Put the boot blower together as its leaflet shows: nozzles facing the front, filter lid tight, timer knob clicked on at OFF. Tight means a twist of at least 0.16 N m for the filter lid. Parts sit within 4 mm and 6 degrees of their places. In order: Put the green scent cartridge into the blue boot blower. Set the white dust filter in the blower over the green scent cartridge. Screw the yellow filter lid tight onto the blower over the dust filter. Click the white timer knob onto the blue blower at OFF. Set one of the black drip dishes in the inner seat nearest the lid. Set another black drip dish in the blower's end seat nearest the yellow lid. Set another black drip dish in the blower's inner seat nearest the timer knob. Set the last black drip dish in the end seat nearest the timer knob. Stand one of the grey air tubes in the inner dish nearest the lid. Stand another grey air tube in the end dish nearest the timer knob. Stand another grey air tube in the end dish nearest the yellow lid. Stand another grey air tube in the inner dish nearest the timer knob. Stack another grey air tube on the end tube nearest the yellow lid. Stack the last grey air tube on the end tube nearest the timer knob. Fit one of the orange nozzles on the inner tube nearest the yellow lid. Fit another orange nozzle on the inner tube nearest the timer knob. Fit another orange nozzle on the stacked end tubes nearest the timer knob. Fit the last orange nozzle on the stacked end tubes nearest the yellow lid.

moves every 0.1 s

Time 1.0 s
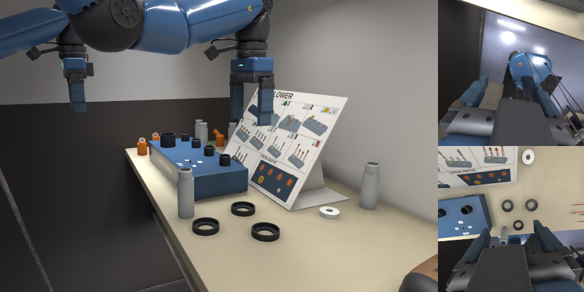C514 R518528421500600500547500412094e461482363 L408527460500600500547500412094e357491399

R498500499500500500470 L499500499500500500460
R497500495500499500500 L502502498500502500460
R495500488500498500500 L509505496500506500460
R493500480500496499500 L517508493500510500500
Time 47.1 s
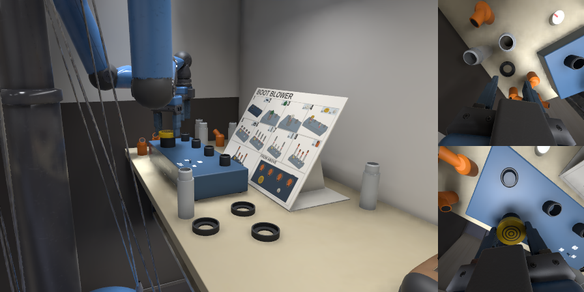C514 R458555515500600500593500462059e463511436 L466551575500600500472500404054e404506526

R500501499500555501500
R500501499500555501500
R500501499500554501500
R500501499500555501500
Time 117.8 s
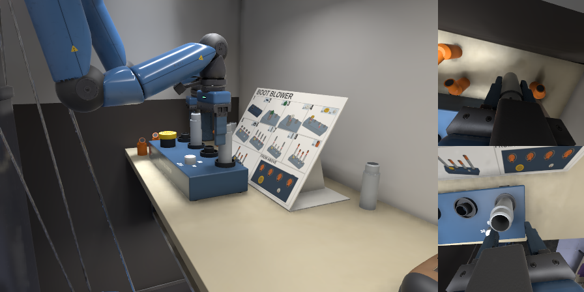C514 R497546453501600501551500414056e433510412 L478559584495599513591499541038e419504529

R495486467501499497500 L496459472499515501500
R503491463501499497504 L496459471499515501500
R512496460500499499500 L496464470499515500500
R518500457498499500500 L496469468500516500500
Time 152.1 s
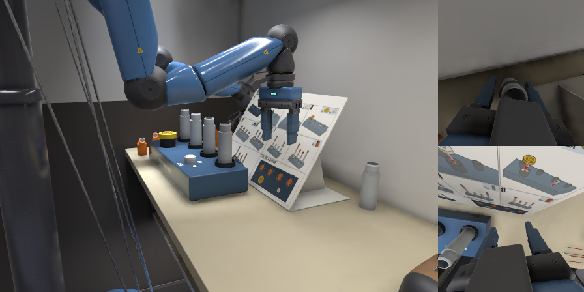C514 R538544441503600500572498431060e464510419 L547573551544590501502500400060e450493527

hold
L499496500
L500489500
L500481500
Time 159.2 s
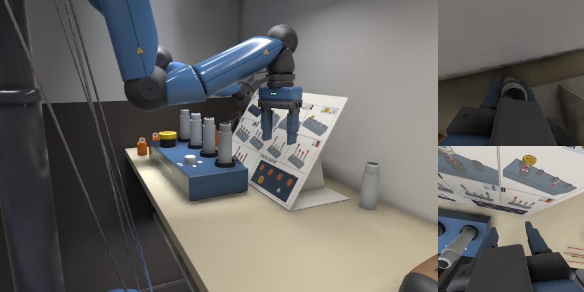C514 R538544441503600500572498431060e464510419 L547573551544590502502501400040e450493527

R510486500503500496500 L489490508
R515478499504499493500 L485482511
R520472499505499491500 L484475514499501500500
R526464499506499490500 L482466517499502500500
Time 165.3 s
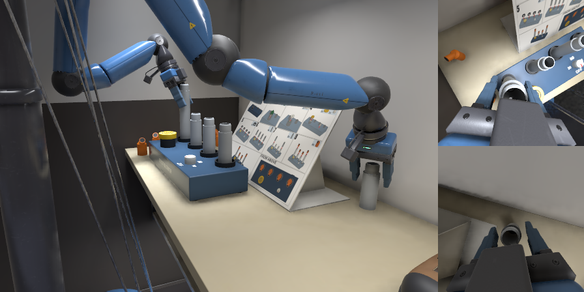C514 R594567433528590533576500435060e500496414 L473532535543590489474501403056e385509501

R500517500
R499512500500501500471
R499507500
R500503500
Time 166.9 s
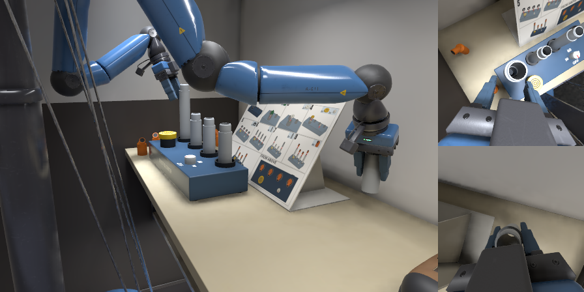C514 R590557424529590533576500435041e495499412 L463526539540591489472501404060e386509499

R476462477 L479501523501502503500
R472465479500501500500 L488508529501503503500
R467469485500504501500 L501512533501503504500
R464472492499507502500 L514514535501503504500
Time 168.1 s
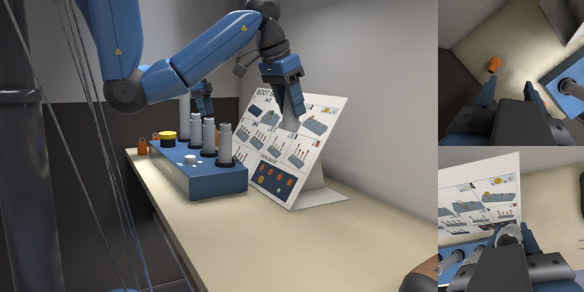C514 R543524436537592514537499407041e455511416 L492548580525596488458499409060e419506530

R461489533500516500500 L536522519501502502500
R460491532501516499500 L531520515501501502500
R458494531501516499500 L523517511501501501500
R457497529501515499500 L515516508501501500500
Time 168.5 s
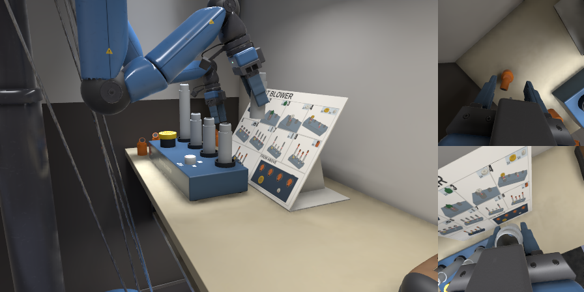C514 R525521450541591505513499401041e445511412 L504557586522597488456499410060e431500539

R459499526501514499500 L507515505
R464500523501512499500 L501513503
R471500519501509499500 L497512502
R478501515500506499500 L496510502
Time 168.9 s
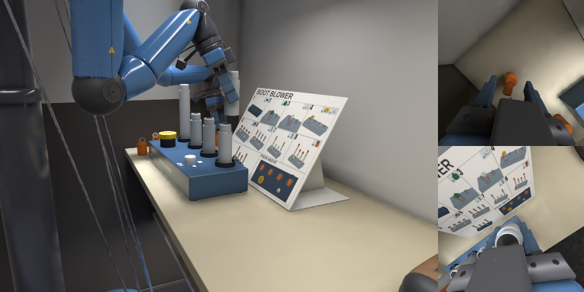C514 R510520459543590498496500400041e443510407 L504563588522597489456499410060e433499541

R486501510500504499500 L496509500
R493501506 L498506499
R497500502 L499503499
R499500500 L500501499
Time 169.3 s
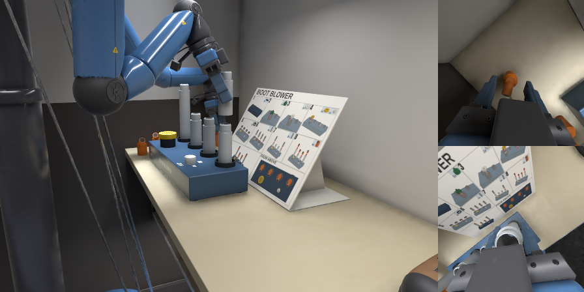C514 R507520461544590497494500400041e444510406 L504565588522597489456500410060e432499541

hold
hold
R500502500
R500504501500500501500
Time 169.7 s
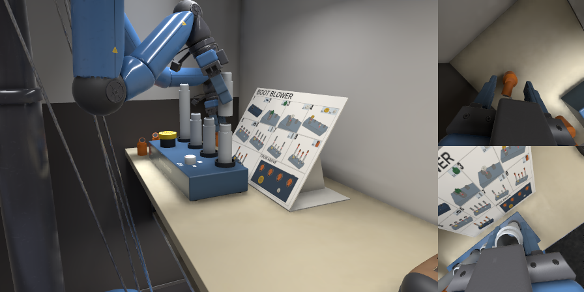C514 R507521461544590497494500400041e444510406 L504565588522597489456500410060e432499541

R500506501
R500508501
R500510500
R500512499
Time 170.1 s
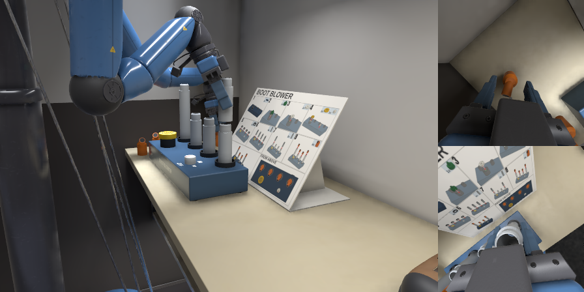C514 R508525461543590497494500400041e443510405 L504565588522597489456500410060e432499541

R500513500
R499513500
R499511500
R500508500
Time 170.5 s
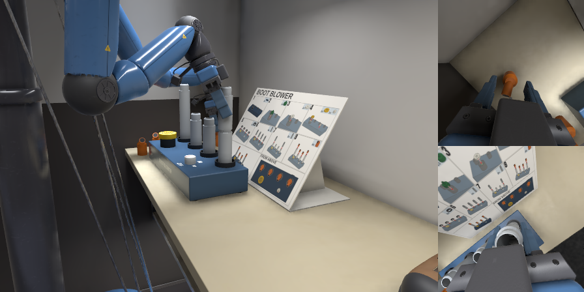C514 R507531461543590497494500400041e441510402 L504565588522597489456500410060e432499541

R500506500
R500504500
R500502500
hold
hold
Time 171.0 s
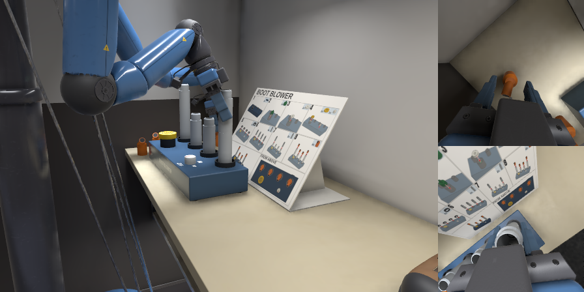C514 R507532461543590497494500400041e440509402 L504565588522597489456500410060e432499541

R500501500500500500515 L500504500
L500510500
L500516500
L501520500
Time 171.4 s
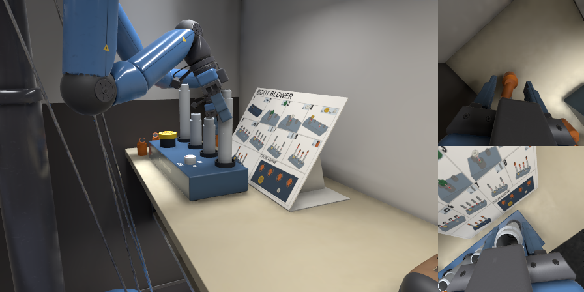C514 R507532461543590497494500400055e440509402 L504569588522597489456499410060e433499541

L501521500501501500500
L501520500
L500517499
L500512499500500500471
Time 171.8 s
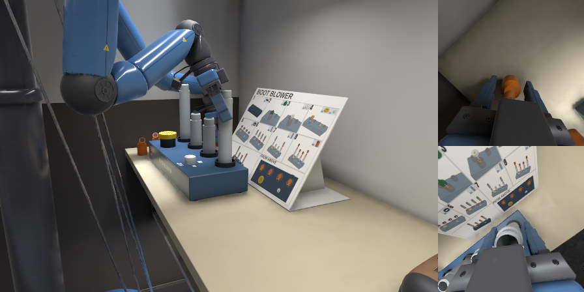C514 R508533461543590497494500400056e440509402 L504578587522597489455500410060e435497543

L500506500
L500502501
L500501500
hold
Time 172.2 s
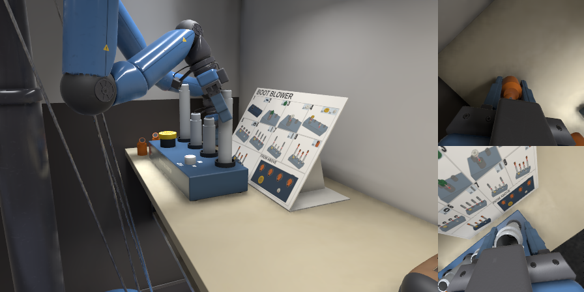C514 R508533461543590497494500400056e440509402 L504580588522597489455500410037e435496543

hold
hold
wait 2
R505495499499499501500 L501494497500498500500
R511489498499497502500 L503486493500496501500
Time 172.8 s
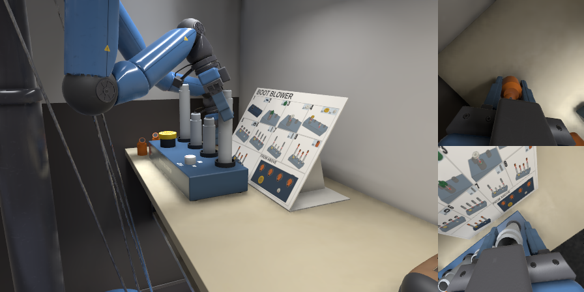C514 R508532461543590497495499400056e441510403 L504579587522597489457500410037e435497542

R516483499500495503500 L505477489500494501500
R520477501500494503504 L506470486500492501500
R524470506501492501500 L508462482500490501500
R526465510503490500500 L510456479500488501500
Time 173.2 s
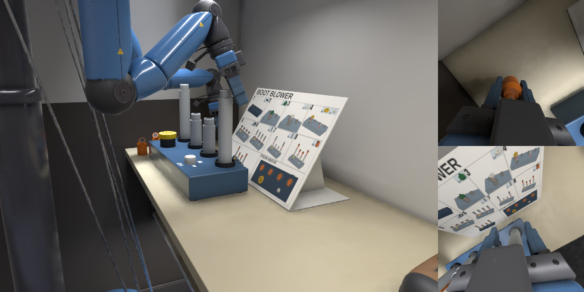C514 R518520462540592503506501400060e447511412 L507564580522597493470500405037e432501536

R526466515505489498500 L511453477500487501500
R525471520506489496500 L511453477499487500500
R525480524504489497500 L510454477499487500500
R526489527502490500500 L510453477500487501500
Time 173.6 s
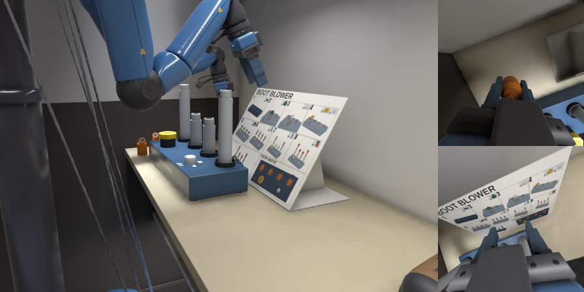C514 R528509470541590515521507403060e459510423 L511546571523597497488500401037e431502531

R528500527500490503500 L509455477500487501500
R528508526497490505500 L507458476499487500500
R520511524497491506500 L501465473499487500500
R510511521498492506500 L494472469500487500500
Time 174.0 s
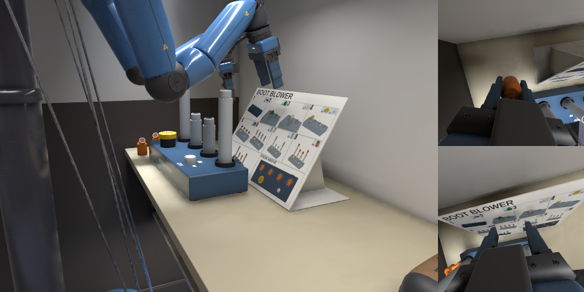C514 R540512483531593518536506407060e471507432 L513526558522597502510500401037e434502527

R499513514498493506500 L487480465500487498500
R491514508498494505500 L481486462500488497500
R486515502498496504500 L475493460501488497500
R484516498498498504500 L472498458500487496500
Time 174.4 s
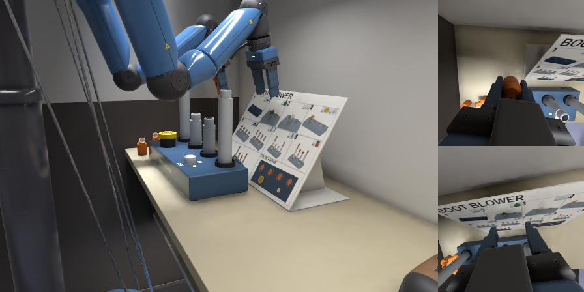C514 R537519486522596517543506410060e472506434 L504521541526596508530500405037e426506519

R487517496498499504500 L471500457499487496500
R492517495497499504500 L471500457499488496500
R497513496497500503500 L472502458499488497500
R500507497498500502500 L474505461498489499500
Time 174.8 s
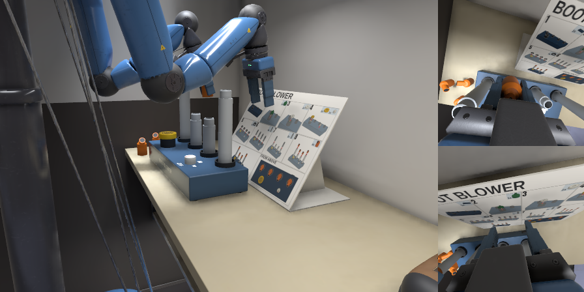C514 R534525484517598513543505410060e470507432 L491521522529595512547497412037e410510511

L478509467498491501500
L482511474498492502500
R500500500 L487512482499494502500
L491512488500497503500
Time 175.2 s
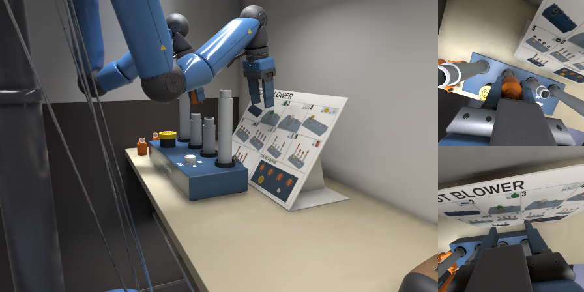C514 R534526484516598513544505410060e470507432 L484525513526596514556496417037e401511510

L495509494500499503500
L498506498
L500503500500500501500
hold
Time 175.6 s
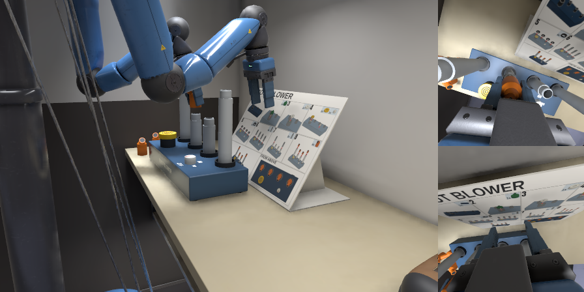C514 R534526484516598513544505410060e470507432 L483528511523596514557498418037e400511510

L500500500
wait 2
L500501500
L500504500500500501500
L500506500
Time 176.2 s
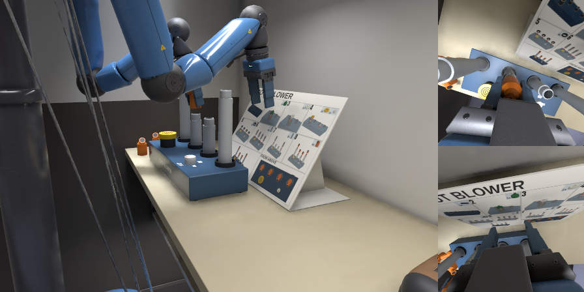C514 R534526484516598513544505410060e470507432 L483529511522597514557499418037e400511510

L500507500
L500509500501500500500
L500511500
L500512500500500500500
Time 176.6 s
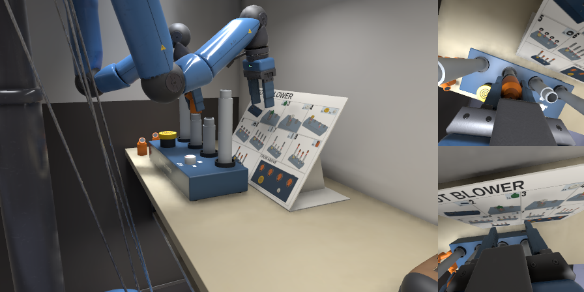C514 R534526484516598513544505410060e470507432 L483534511522596515557500418037e399511510

L500511500
L499510500
L500508500
L500506500
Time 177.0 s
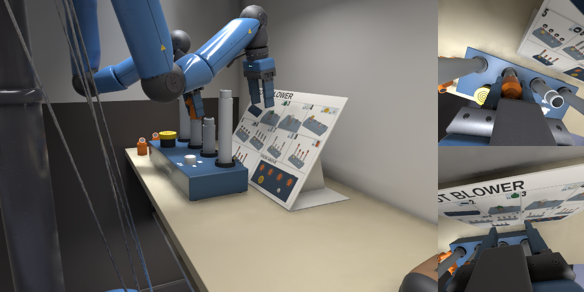C514 R534526484516598513544505410060e470507432 L483538512522597515557500418037e397511510

L500504500
hold
hold
L500501500500500500521
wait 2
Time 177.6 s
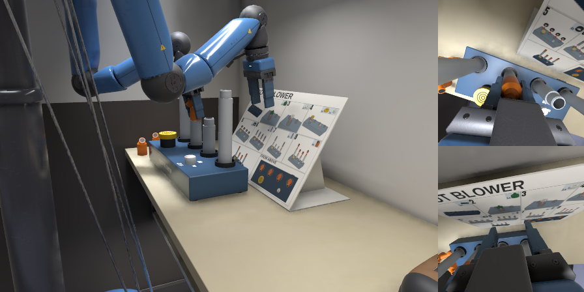C514 R534526484516598513544505410060e470507432 L483539511522597515557500418037e396511510

hold
hold
hold
hold
hold
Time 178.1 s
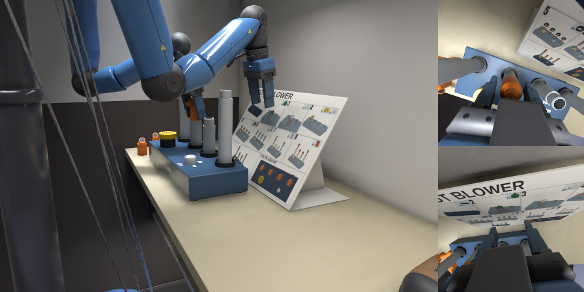C514 R534526484516598513544505410060e470507432 L483539512522597515557500418058e396511510

R499497494501500498500 L496497494
R498493486502500497500 L492494488
R497489478503500495500 L486493487500503501500
R495487471503500494500 L481492489500507502500
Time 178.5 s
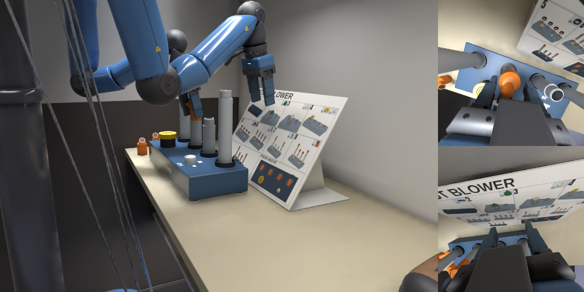C514 R533523478521596516544505410060e467508428 L480537508521597514556500417058e394511511

R494490463502500495500 L474493495500512502500
R493495459500500496500 L470494502500517503500
R492504459497500499500 L466497514500522504500
R492514460495500502500 L465500525499526504500
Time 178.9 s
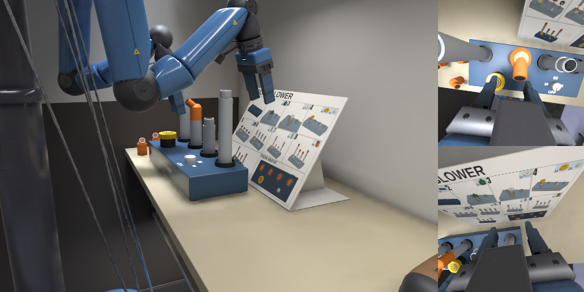C514 R530521461526595516544503410060e457510419 L467535509520598509533502406058e382509512

R492525462494500506500 L465502532499529504500
R492533464493500508500 L467504535500532503500
R492534468493500509500 L472508536500532502500
R493530473493499509500 L478512537499531502500
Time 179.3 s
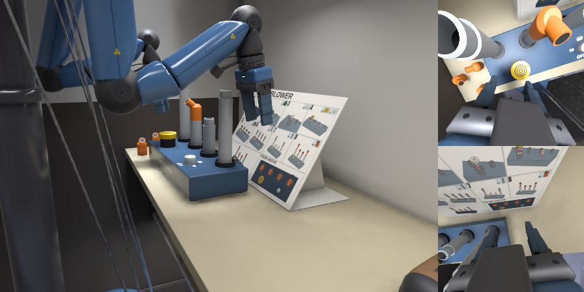C514 R526534446515599508545500410060e450511415 L453537524518598499487501401058e371506501

R495525478495499508500 L485518538499531502500
R496520483496500507500 L491523540499532501500
R497512490 L498529540499532499500
R499506495499500502500 L503533538499532498500
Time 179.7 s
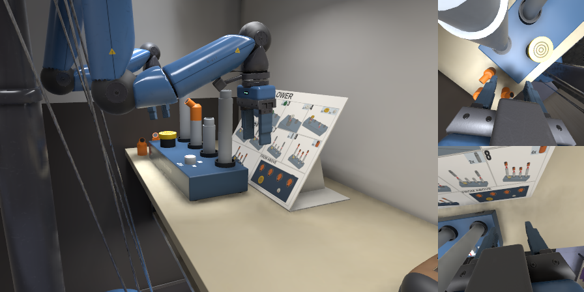C514 R524543438506600502545499411060e449511415 L448547540514598488442498418058e383508495

R499502498499500501500 L506533534498530498500
L507530529498527498500
L508525521499522498500
L507520515500517498500
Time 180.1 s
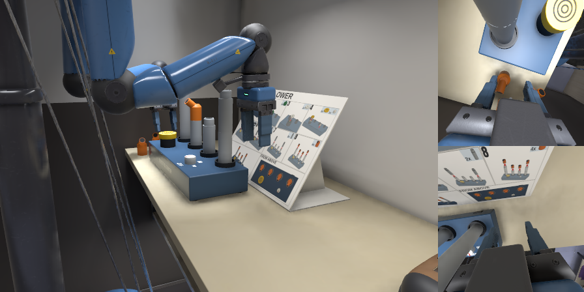C514 R524544437505600501545499411060e449511415 L451560553511597479415499448058e394511504

R500500500 L506514509500511498500
L505509504500506499500
L502504501500503500500
hold
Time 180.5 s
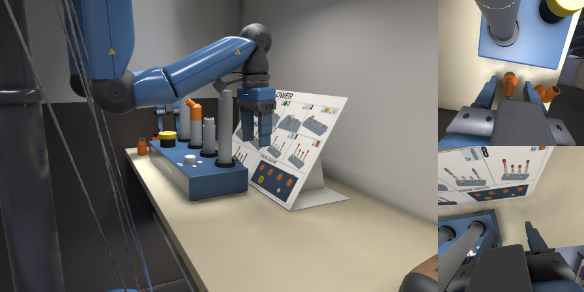C514 R524544437505600501545499411060e449511415 L453565555510597477409500459058e396511507

hold
L500505500
L500510500
L500516500500500499500
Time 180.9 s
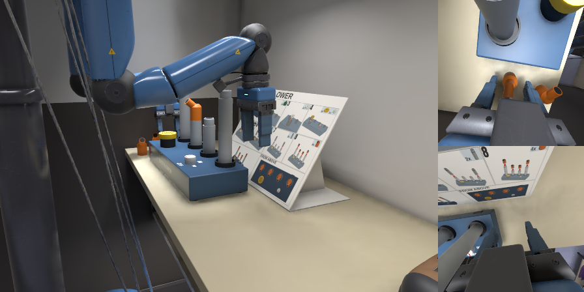C514 R524544437505600501545499411060e449511415 L453567555510597477409500459058e396511507

L500521500
L500522500
L500521501
L500517501
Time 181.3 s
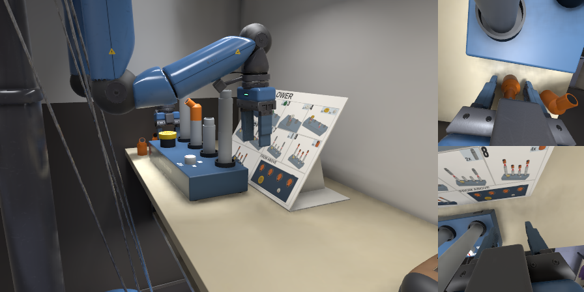C514 R524544437505600501545499411060e449511415 L453576555511597477409500459058e397511507

L500512500500500500473
L500507500
L500503500
hold
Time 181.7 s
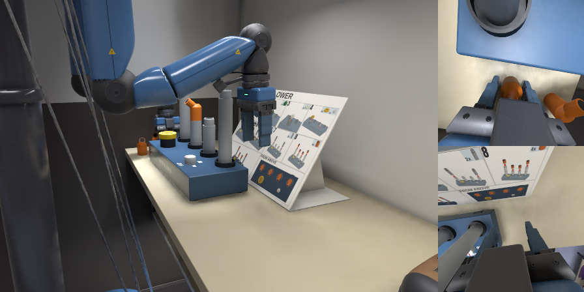C514 R524544437505600501545499411060e449511415 L453580555511597477409500459044e397511508

hold
hold
hold
hold
L498493499501496501500
